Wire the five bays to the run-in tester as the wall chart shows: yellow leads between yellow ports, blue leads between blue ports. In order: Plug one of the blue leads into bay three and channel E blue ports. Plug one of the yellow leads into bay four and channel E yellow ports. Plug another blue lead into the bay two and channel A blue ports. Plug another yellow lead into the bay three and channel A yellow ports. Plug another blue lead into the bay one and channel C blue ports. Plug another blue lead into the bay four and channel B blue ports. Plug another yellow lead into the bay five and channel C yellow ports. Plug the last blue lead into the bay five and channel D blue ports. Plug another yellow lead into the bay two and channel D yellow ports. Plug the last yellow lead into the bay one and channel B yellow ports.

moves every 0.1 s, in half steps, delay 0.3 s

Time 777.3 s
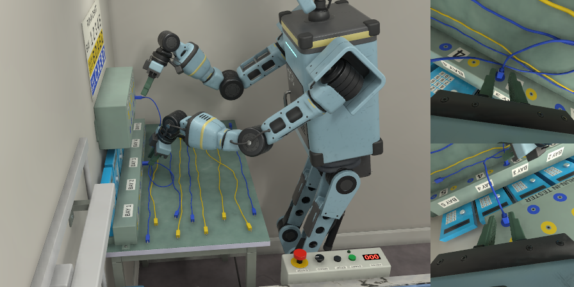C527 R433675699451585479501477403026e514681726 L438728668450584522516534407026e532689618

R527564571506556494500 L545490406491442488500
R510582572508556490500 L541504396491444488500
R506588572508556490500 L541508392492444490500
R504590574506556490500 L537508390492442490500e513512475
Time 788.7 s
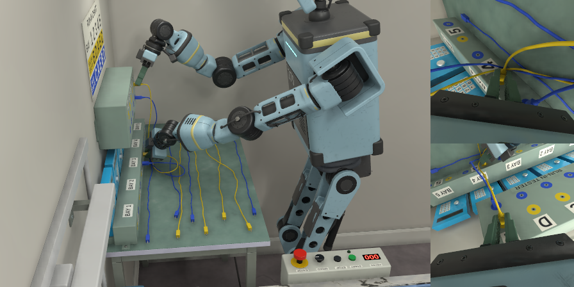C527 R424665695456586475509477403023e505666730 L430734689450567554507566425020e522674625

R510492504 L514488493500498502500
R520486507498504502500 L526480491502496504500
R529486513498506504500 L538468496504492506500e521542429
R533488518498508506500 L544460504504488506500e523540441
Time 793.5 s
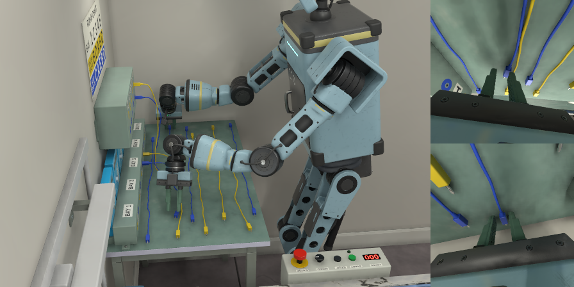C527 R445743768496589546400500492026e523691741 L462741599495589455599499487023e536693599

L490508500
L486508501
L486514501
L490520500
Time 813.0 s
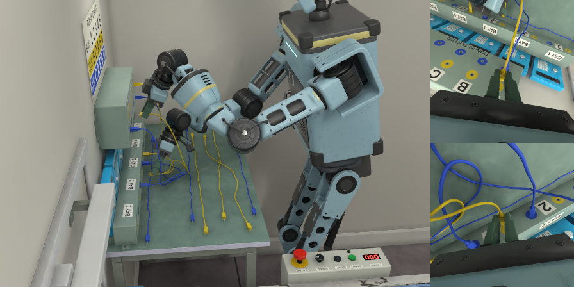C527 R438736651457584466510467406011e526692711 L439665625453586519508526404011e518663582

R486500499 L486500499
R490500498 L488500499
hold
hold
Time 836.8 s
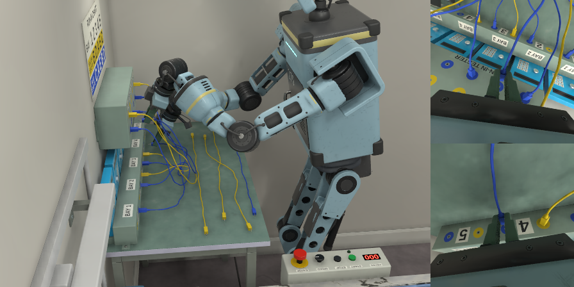C527 R433736711453588501510506401011e529696741 L438678643453586518508525404011e519672598

R486500499 L486500499
R490500498 L488500499
R490500500
R494502500 L494502498
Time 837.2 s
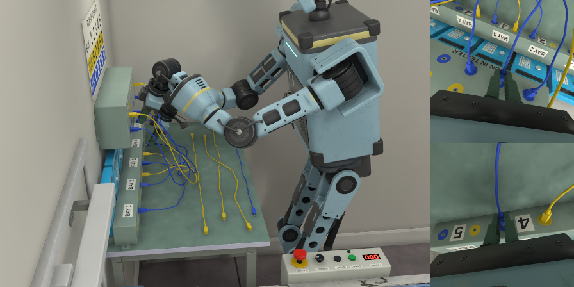C527 R430736710454589501511506401011e526694739 L434678643453586518508525404011e517669600

hold
hold
R490502500 L490502498
R484502499 L482502499
R480502499 L478502497
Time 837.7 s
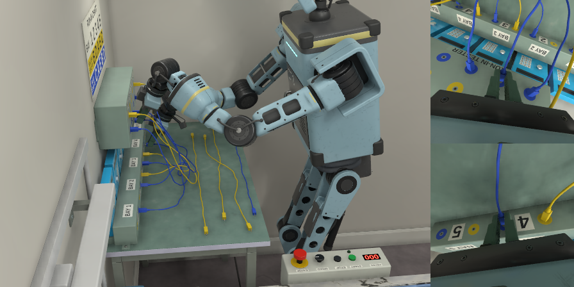C527 R429736710453589501511506401011e525693739 L433677643453586519508525404011e517669600

R478502499 L478502497
hold
R482502499
hold
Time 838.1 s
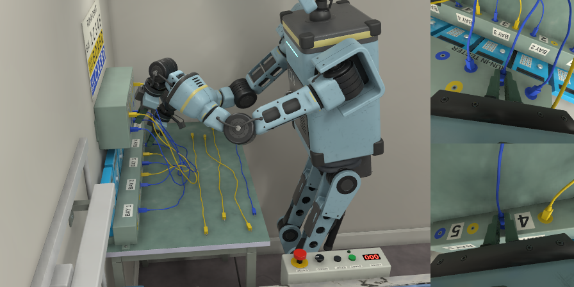C527 R428735710454589501511506401011e523692737 L432677642454587518508525404011e516666601

hold
R494502500 L494502500
R500502500 L500502500
R502502500 L502502500
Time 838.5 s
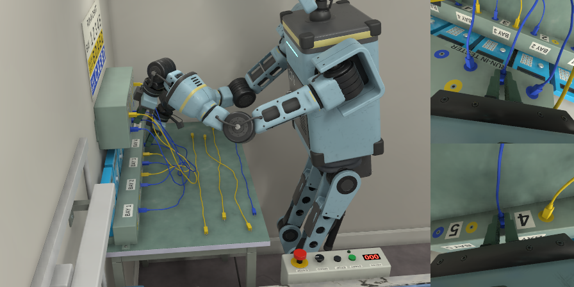C527 R427735710454589501511507401011e523691737 L430677642453586518508525404011e516666601

hold
hold
hold
hold
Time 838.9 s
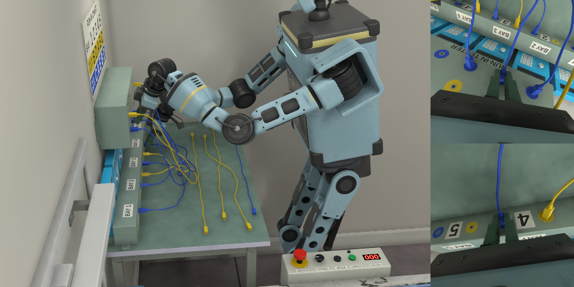C527 R427736710453588501511506401011e524692738 L430677642452586518508525404011e516667600

R502504500
hold
hold
R500500500500500500500
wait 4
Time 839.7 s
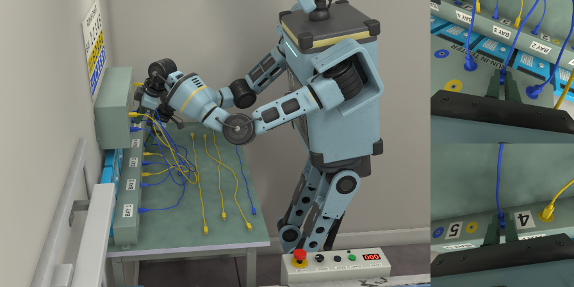C527 R427736710453588501511506401011e524692738 L430677642452586518508525404011e516667600

hold
hold
hold
R500500500500500500515 L502502500500500498515
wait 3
R502498500 L502496500
R512494501500502500500 L510490500
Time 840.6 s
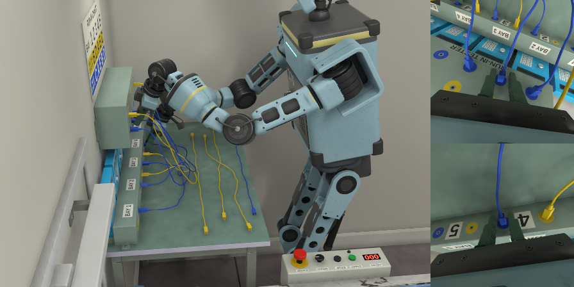C527 R427736710453588501511507401026e524692738 L431678642453586518508525404026e516667600

R522486503500506498500 L524484497502496504500
R532472506498514498500 L550482496504488508500
R540462508496524500500 L576484494507480512500
R543456514496536502500 L596492495509472514500
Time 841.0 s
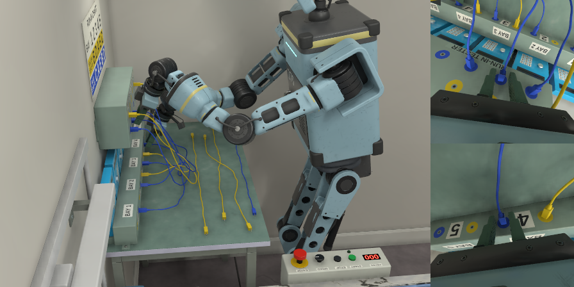C527 R428734710453588501509506401026e526694739 L432676642452586518509525404026e517669599

R543458518496548502500 L606504491511464513500
R543466522494552502500 L595522467511458511500
R543480526494552504500 L575540442510454508500
R544498534496552504500 L554554417510450502500
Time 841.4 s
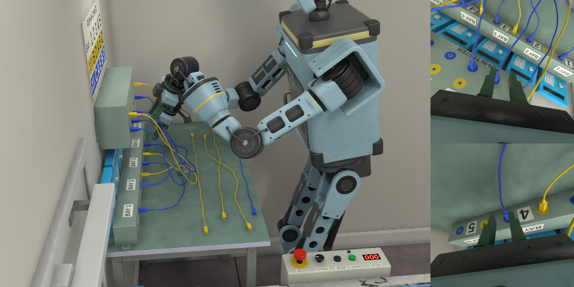C527 R437726712453588509488504401026e531698739 L450673641442580514522532408026e527683596

R544510540494552504500 L543562402510448500500
R544518544494552506500 L539566396508448498500e568542461
R544520546496552506500 L539568396506446496500e564534463
R544518544494552504500 L539570400504446492500
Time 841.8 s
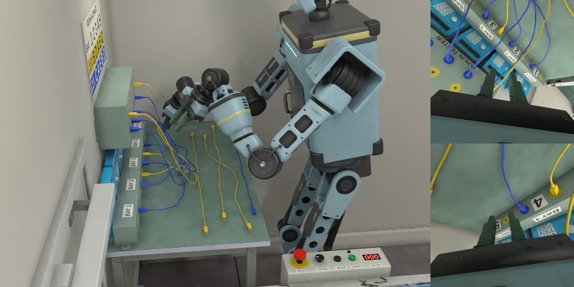C527 R447722719456587523451498413026e537702736 L465682627436577498551541424026e542696589

R544518542494550504500 L541576406502446490500
R542518540496546506500 L542584420501446488500
R540516538496544504500 L541592430501446486500
R536514534494540504500e520508497 L539592438499450484500e536516504
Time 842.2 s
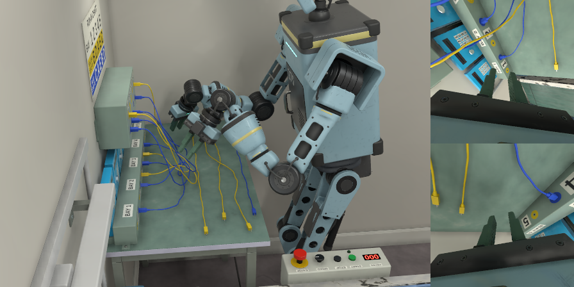C527 R457726728463586535421491439026e545707734 L474698604444580477578541453026e555703583

R534514532496536504500 L537588442499454484500e528512505
R532512530496534504500 L534578450499458484500e520510509
R527512527496532502500 L530566458499464486500e512506509
R521508521498524502500 L521546469500474490500
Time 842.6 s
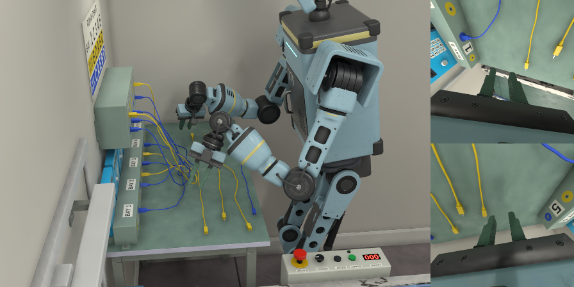C527 R465729736472586542407486467026e550709733 L482717589466585460594531487026e564707584

R515508511498516502500 L513530481500484494500
R506504506 L508514492500494496500
R502500502
L500500500500500500500
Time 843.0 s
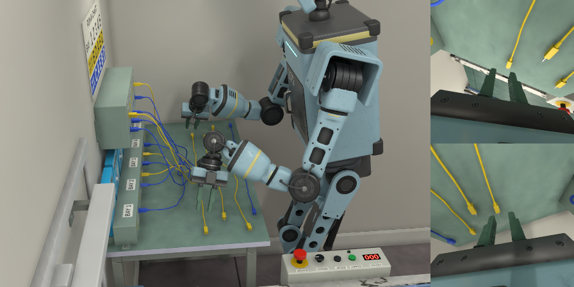C527 R471732742479587545402483488026e553710732 L488730581485587454597523511026e566708586

hold
hold
hold
R498498500
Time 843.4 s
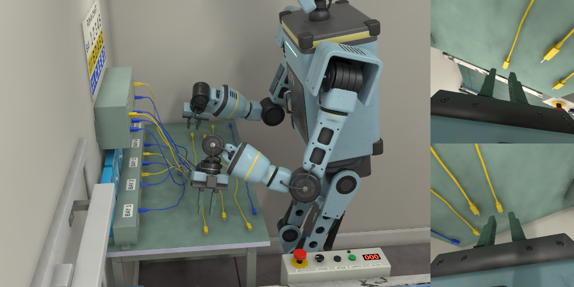C527 R471732742479587545402482490026e554710732 L489731580486587453597522512026e566708586

R496498500
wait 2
R500500500500500498500
R500506502500500494500 L500506498500500496500
R500514504502500490500 L500512494502500490500
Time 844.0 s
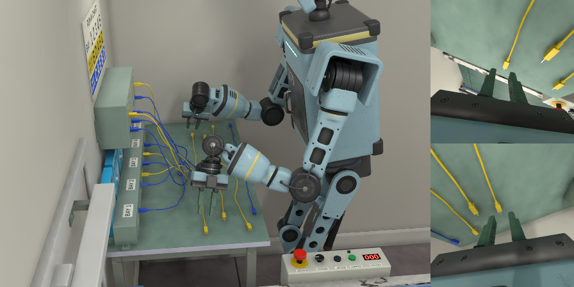C527 R471732742479587545402482490026e553710732 L489731580486587453597522512026e566708586

R500522508501498484500 L500522492503502482500
R499528512501498480500 L502528490503502478500
R499530512503498482500 L502530490503500478500
R498530510501498486500 L500528490501500484500
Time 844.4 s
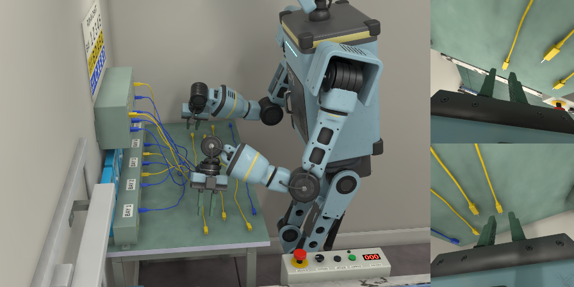C527 R471734743484588546401488489026e551709732 L489733579491588454598516512026e564707586

R498528506 L500528492502502492500
R500524504 L502526494
R502520502500500500500 L502520496
R500512502 L500514498500500500500
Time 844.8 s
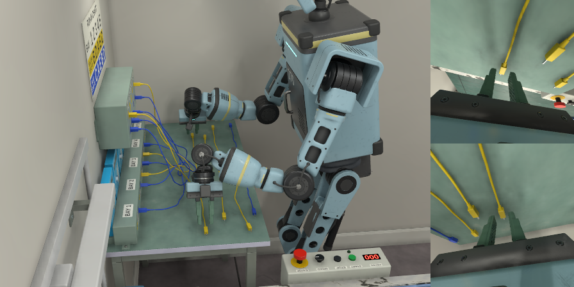C527 R470740745495588546401500488026e548708732 L489740577503589455599502511026e561706587

R498506502
hold
hold
R500504500500500500474 L500504500500500500474
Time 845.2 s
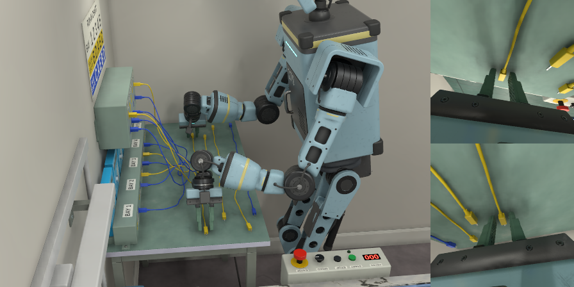C527 R471743746495588546401500488026e548708732 L489743576503590456599502511026e561707587

hold
hold
hold
L496504500500500500500
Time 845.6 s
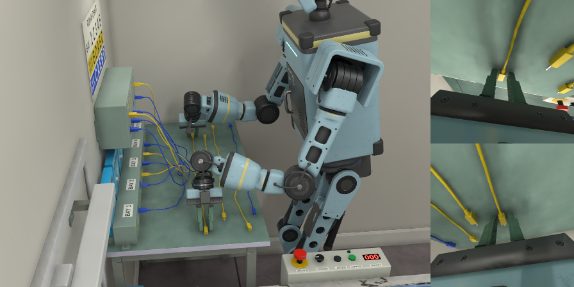C527 R471743746495588546401500488011e548708732 L489743577504589455599501511011e562707587

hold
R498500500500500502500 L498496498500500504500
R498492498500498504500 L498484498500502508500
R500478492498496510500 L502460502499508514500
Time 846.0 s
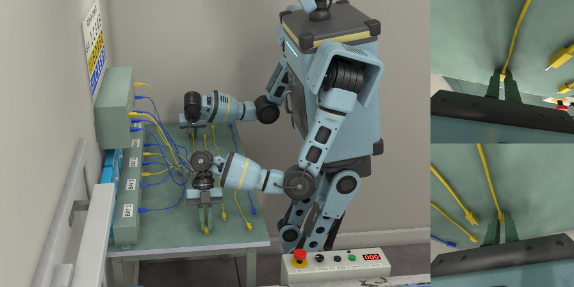C527 R471743746495588546401501488011e548708732 L489743577504589455599501511011e561707587

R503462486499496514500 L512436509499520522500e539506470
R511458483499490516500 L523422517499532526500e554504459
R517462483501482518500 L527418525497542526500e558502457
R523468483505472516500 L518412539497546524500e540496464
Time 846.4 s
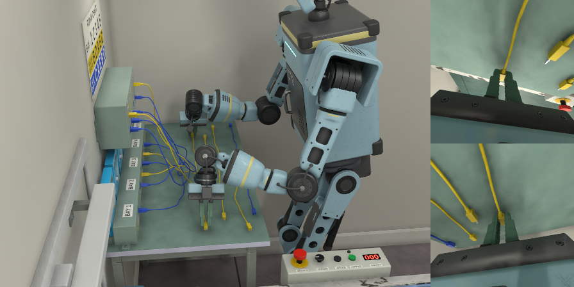C527 R471739744488588545401494486011e551709732 L490735577490589455599512503012e567708583

R529478483509464512500e556512537 L501414560497546520500e507494480
R515478481508458508500 L480410575497544518500e474492495
R497482482508458502500 L466410586497544518500e452490508
R473480483510458498500 L460410592499544518500e441488517
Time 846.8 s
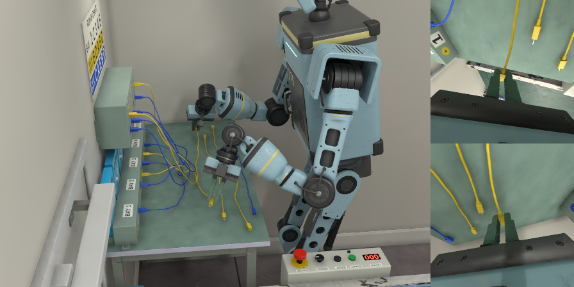C527 R476731740468584544408483465011e562712737 L493716586460584462591530471011e575707576

R457480482512458495500 L460412592499542516500e433484521
R449486482512458493500 L461418596499542514500e427482530
R447492485510458494500 L457428602499542512500e426478538
R445500487510458492500 L455438606498540508500e422472546
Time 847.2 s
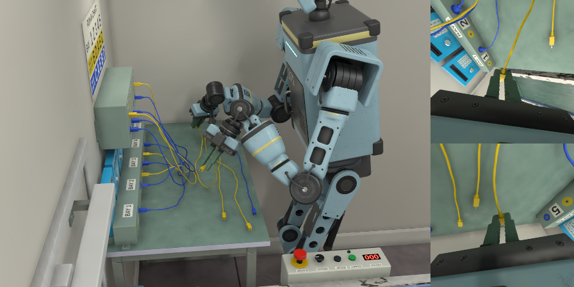C527 R471727736456582538424488437011e560711744 L486696606439576477572540443011e562705579

R443504489510458492500 L453442610496538504500e421466554
R443510489510456492500 L453444610494536500500e423458560
R445510489511456489500 L453444610494536498500e425452564
R445510489511458489500 L453448608496536494500e429446566
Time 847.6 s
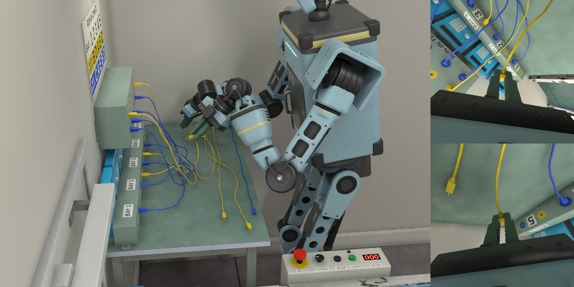C527 R459727733451582530447499415011e551707749 L476681629431572496549542424011e545699589

R447512489510460490500 L451452603494534490500
R449512490510462490500 L440456583491532488500
R456516492510464490500 L421470556491530486500
R464520494508468492500 L407484527493526482500
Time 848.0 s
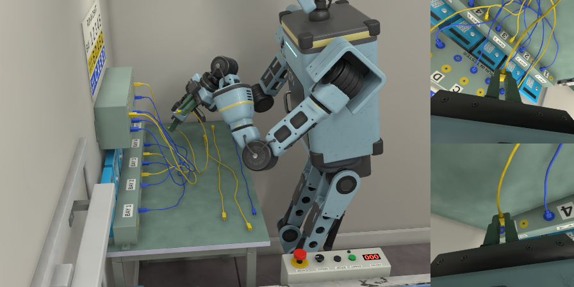C527 R447729731450584521477510403011e541702752 L466670652434575510528536411011e529686604

R470522493508472492500 L408492508493522482500
R478520495506478494500 L424496500495518484500
R486512497504484496500 L448498497497514488500
R492506500502490498500 L472500497
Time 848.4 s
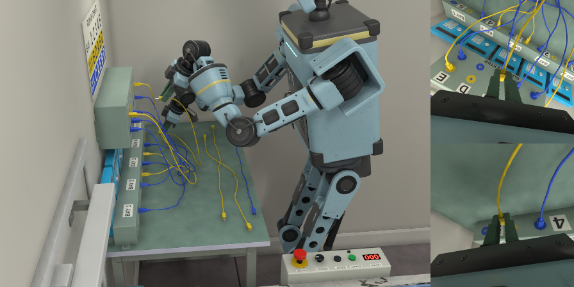C527 R438734729452587515502518402011e534697753 L447665661447583516513527405011e518670611

R498502500 L488500497500502498500
hold
hold
hold
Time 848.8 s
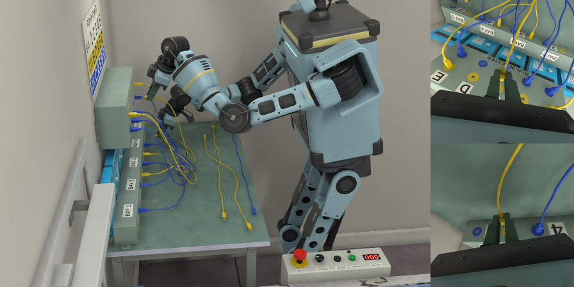C527 R436736729453587512510519402011e532696753 L440664661453586519508526404011e514663612

hold
hold
R488500499 L490502498
R478500497 L478502497
R474500497 L474502497
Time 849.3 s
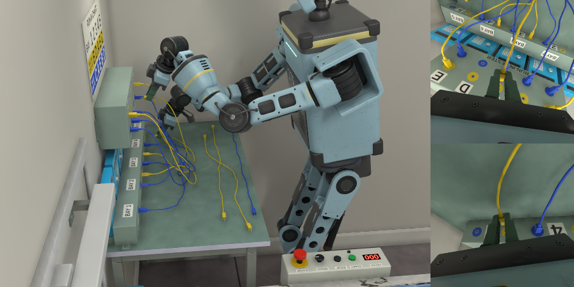C527 R436736729453587512510519402011e532696753 L440664661453586519508526404011e514663612

R474500497 L474502499
R478500497 L478500499
R482498497 L482498499
R486500499 L486500499
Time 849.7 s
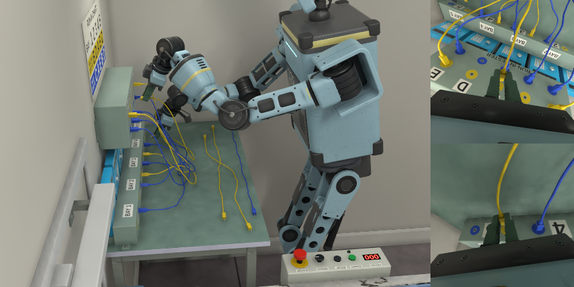C527 R432736729453587512510519402011e528693750 L435665660453586519509525404011e513660613

R488500499 L488500499
R490500498 L490502498
hold
hold
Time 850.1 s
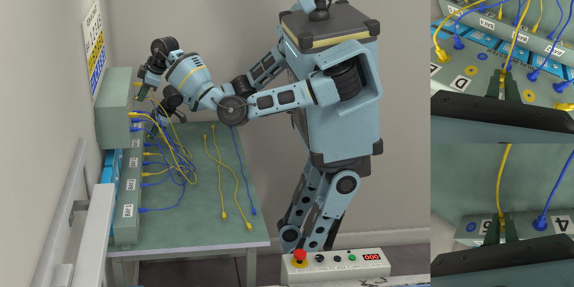C527 R428735728453587512510519402011e526692748 L432664660453586519508526404011e513657614

hold
R490502498 L490504498
R484502499 L484504499
R480502499 L478504499
R478502497 L478504499
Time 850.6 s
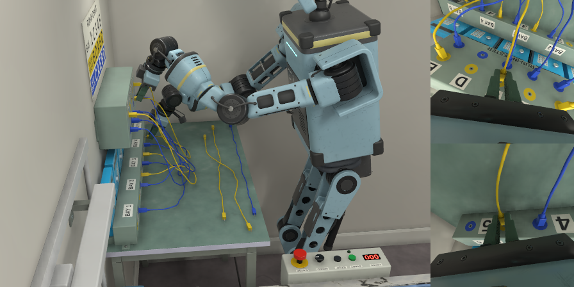C527 R428735728453587513510519402011e525691748 L431664660453586519508526404011e512656614

L480504499
R482502499
hold
hold
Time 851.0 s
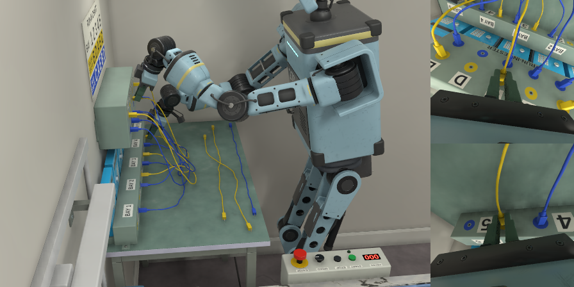C527 R426735728454588513510519402011e523690746 L429664660454587519509525404011e512654615

hold
hold
R494502500 L496504500
R500502500 L500504500
R502502500 L502504500
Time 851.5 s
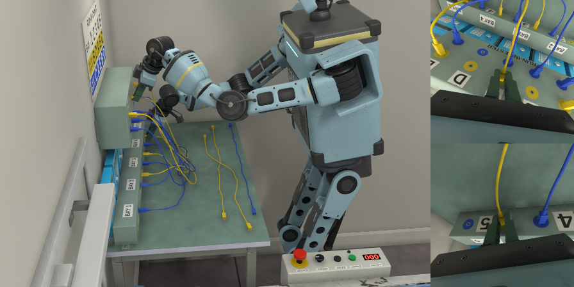C527 R425735728454588513510519402011e523690746 L429664660454587519509525404011e512654615

hold
hold
hold
R502502500500500500515 L502504500500500500515
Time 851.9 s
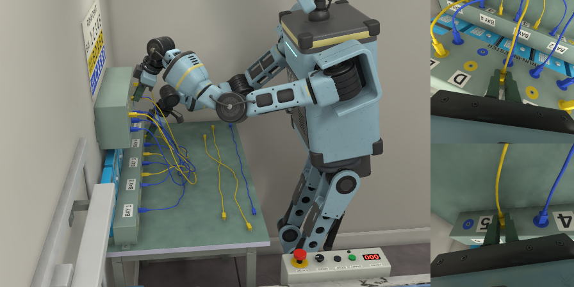C527 R425735728453587512510519402011e524690747 L429664660452586519508526404011e512655614

hold
hold
L500496500
R500498500 L502498500
R506494500 L510492500
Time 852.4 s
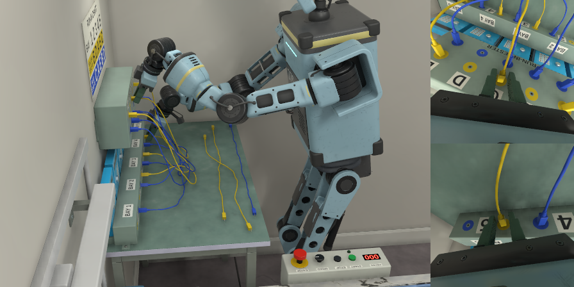C527 R426736728453587512510519402026e524691747 L429665660452586519508526404026e512656614

R514486501500502500500 L524482497500498500500
R528472505498508502500 L552478495504492504500
R540460508494512506500 L578484496510486510500
R549454518490520510500 L596494495515482511500e533578474
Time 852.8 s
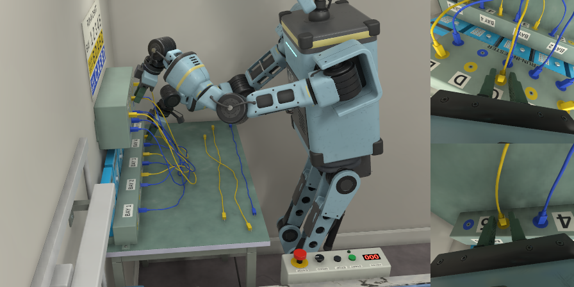C527 R427735728453587512510519402026e525691748 L431663660452586519509526404026e512657614

R553452525487530515500 L606504493517478511500
R564464531485536515500 L601522475518474509500
R574482538485540515500 L588546452520472507500
R580498542485542515500 L577562430520470507500
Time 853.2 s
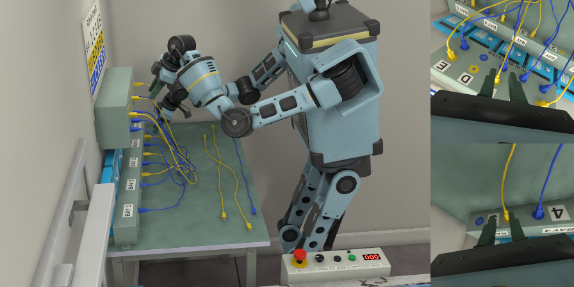C527 R436725731449585514497514401026e534696754 L448660658444580520517535408026e519673609

R584510542485544513500e585534518 L568568419520468507500
R586514542487546511500 L566572413518466509500
R586514544488546509500 L566576413514462509500
R586516542488546507500 L564576413512458507500
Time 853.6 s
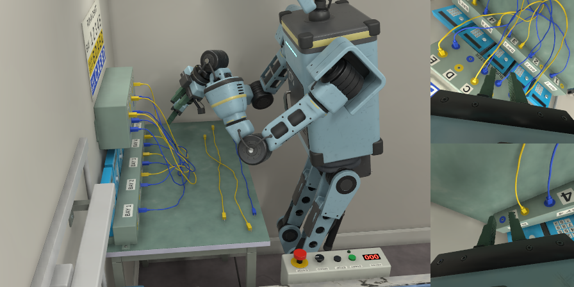C527 R452722738444581520467500406026e551704758 L467670647435573519533550420026e536694599

R588516542488546505500 L566576411508452506500e626548456
R588516542490546500500 L568576415502448502500
R586516542490546498500 L570576420500444498500
R586518542490546498500e561510483 L579582438500444494500
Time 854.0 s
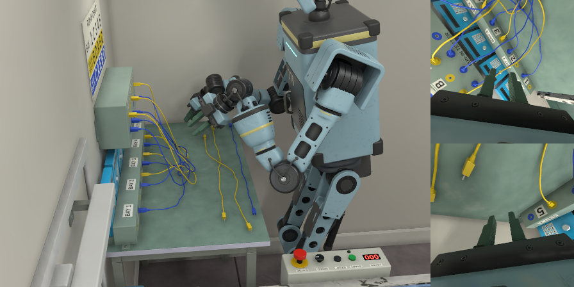C527 R471725747447579530438488423026e569709757 L481687627427568506551561439026e563708589

R586516542490546496500e559506483 L592586459499446488500
R582514540490544496500e553504479 L599590473501448484500
R576512534492542496500e549502478 L601590479503448482500
R570514531492536496500e543500480 L597590481503452478500e567498511
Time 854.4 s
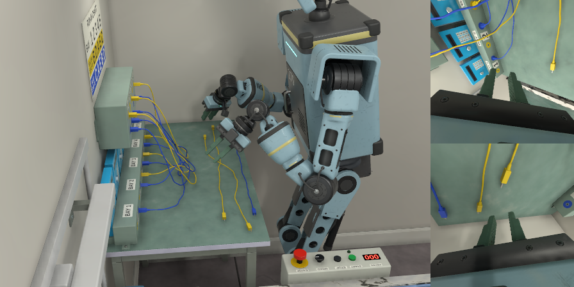C527 R490728756459582540416483449026e583711754 L498704612432570477573559465026e587713589

R559510529494532496500e537500482 L587578484501458480500e533492478
R545510522496524496500e527500487 L567562487501468482500e512492467
R529504513496516498500 L546540490501476488500e501494474
R516502507498508498500 L524522495500486492500e495498484
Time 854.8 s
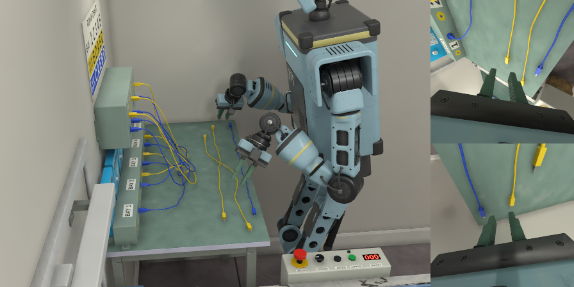C527 R507730764473586544404482477026e593711749 L519723607455578457588548496026e602712590

R506502504 L510508498
hold
hold
R498506502500502496500 L500506498502502494500
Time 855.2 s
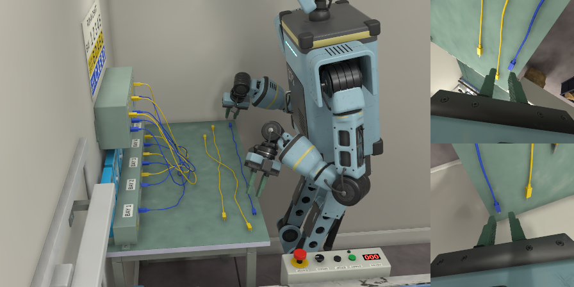C527 R512731767479587544402483488026e596711748 L528731605468581451591541510026e602712586

R498514504502502490500 L500514496503502486500e499504518
R498524508501502484500 L500520492503502478500e500508536
R501530512501504480500 L500524490503502472500e501510552
R501530512501504482500 L501526488503502472500e501508558
